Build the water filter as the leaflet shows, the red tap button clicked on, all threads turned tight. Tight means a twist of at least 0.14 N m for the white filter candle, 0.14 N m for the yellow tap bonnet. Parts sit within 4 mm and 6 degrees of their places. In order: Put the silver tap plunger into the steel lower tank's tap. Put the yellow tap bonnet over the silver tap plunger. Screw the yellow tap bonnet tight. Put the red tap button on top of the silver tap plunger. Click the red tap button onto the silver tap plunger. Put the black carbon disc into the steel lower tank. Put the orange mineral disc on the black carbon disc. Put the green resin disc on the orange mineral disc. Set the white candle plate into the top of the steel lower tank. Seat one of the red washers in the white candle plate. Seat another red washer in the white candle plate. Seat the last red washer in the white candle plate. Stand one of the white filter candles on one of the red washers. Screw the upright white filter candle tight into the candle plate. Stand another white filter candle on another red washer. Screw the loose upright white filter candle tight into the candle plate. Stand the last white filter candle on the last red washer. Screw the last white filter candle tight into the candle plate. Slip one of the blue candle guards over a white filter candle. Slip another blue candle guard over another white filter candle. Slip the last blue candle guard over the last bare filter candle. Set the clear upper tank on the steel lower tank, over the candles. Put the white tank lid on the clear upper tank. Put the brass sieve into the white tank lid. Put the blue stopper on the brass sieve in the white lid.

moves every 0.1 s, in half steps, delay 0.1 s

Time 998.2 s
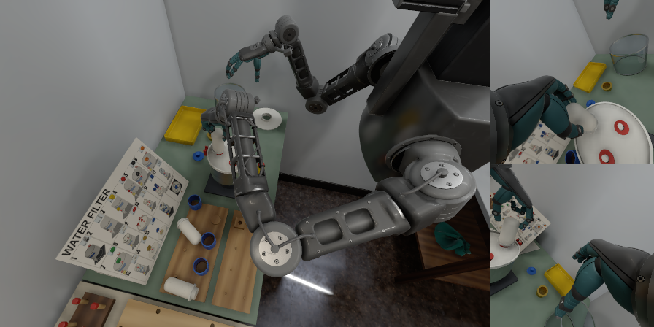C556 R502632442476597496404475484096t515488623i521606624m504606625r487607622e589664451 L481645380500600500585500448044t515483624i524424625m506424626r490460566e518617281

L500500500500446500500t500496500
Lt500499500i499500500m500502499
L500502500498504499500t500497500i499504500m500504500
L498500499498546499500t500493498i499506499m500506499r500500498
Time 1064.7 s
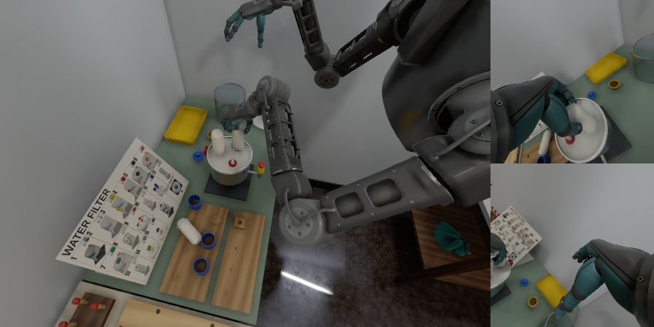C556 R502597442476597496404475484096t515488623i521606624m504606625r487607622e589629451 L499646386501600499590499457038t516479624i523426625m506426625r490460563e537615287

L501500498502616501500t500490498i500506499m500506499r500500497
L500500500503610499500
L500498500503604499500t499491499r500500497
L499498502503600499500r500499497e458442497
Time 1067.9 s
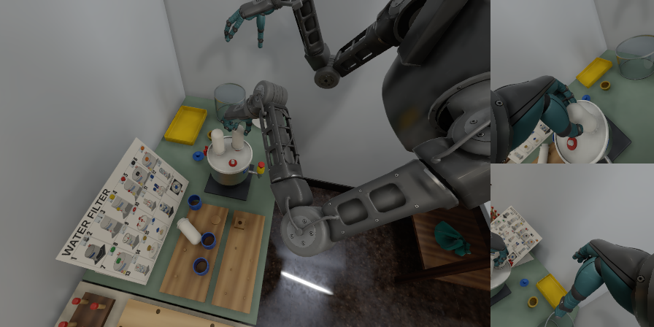C556 R502597442476597496404475484096t515488623i521606624m504606625r487607622e589629451 L499646386501600501593499464043t515482625i524424625m506425625r490460566e538616286

L501502498497466501500t500496500i500499500
L501502498498494499500t500497499i500502500m500502499
L501502498498534499500t501493498i500505499m500503498r500500497
L500502500500578500500t501490498i499506499m500505498e481472433
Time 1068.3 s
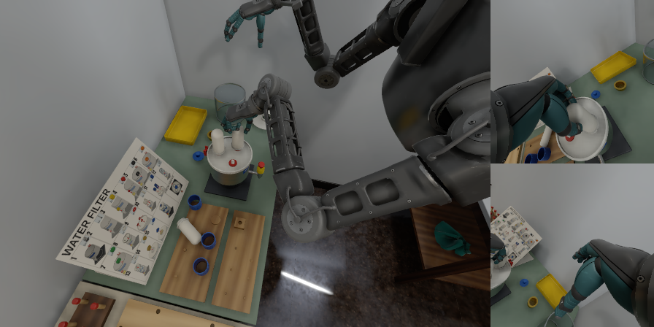C556 R502597442476597496404475484096t515488623i521606624m504606625r487607622e589629451 L499646386501600500597499476039t515480624i524425625m506426625r490460565e540619292

L500500500500608500500r500500497
L500500500501616498500t500490499i499505500m500506499r500500497
L500500500501614498500
L500500500503608499500i500506499r500500497
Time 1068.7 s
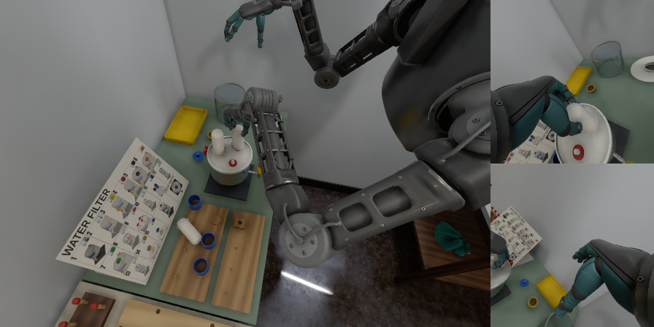C556 R502597442476597496404475484096t515488623i521606624m504606625r487607622e589629451 L499646386501600499553499415038t516479624i523425625m506427625r490460561e534610278

L502500501503604499500r500499497e464450492
L502500501503600497500
L502500501501598498500r500499497
L502500501501602498500
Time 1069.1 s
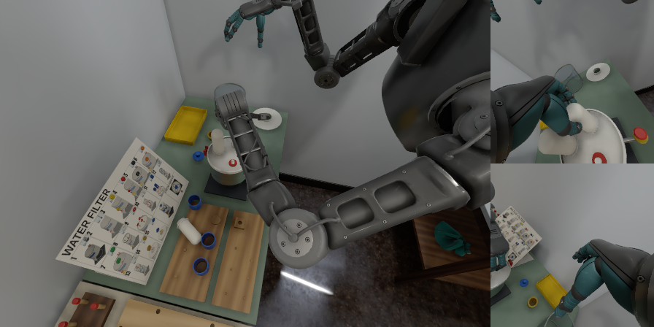C556 R502597442476597496404475484096t515488623i521606624m504606625r487607622e589629451 L499646386501600500493500400038t515479624i524426625m506426625r490459558e529603278

L503500499501608498500
L503498499501612498500r500499499
L504498500503616499500e472462603
L504500501503616499500
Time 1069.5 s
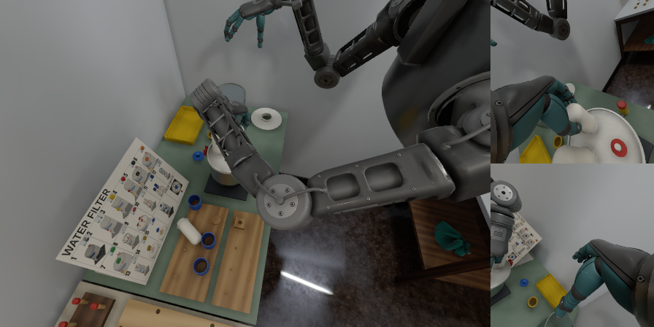C556 R502597442476597496404475484096t515488623i521606624m504606625r487607622e589629451 L499646386501600500419501441038t514479624i524426625m506427625r490458556e522596298

L502500501500614500500
L504500501500580500500e495464578
L503498499500536500500
hold
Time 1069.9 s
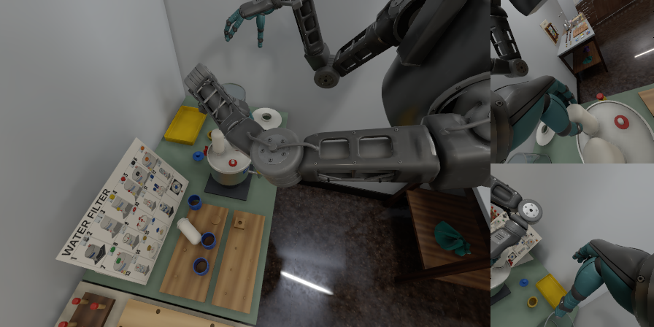C556 R502597442476597496404475484096t515488623i521606624m504606625r487607622e589629451 L499646386501600500400501493038t515480625i524427625m506428625r490457556e520589314

Lt501488498i499503500m500504499r500499500
Lt501490498m500503499
L502506501499494502500t500496500i500501500m500501500r500500499
L502510501499486502500t500501500i501500500m500499500r500501500
